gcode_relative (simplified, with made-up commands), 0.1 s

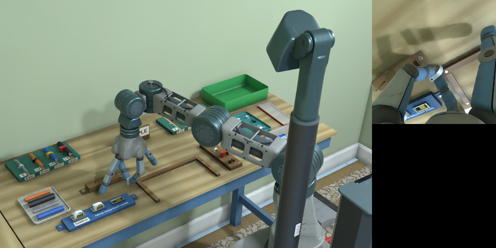R 602 215 26, -1 4 -100, -96 -28 0, 5, tips 0 -11 158, 111 0 148, 0 13 157, -111 0 148. Base. Camera -676 833 1091, 72 -46 -52, -53 -85 3

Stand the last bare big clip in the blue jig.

G91 G1 X-1.5 Y1.6 Z10.8 A0.0 B0.0 C0.0 S0.0
M100 (index) -0.7 0.0 1.4
